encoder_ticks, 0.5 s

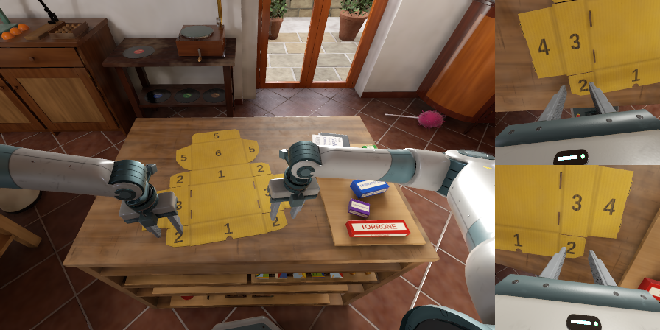R joints 58 44 -81 124 64 -87 77, 461 -177 44, 1 7 -100, 0 -100 -7, 56. L joints 89 41 -121 124 70 -60 88, 460 178 44, 1 -8 -100, 0 -100 8, 56. Torso joints 764. Base. Head -9 49. Camera 131 -12 686, 65 -10 -75, -15 -99 0
2712,2554,1129,3457,2780,1056,2928,56,3062,2509,672,3457,2846,1362,3054,56,764,0,0,2048,1950,2603

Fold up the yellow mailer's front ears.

2698,2542,1120,3414,2771,1078,2886,56,3033,2501,669,3433,2831,1373,3059,56,764,0,0,2048,1949,2602
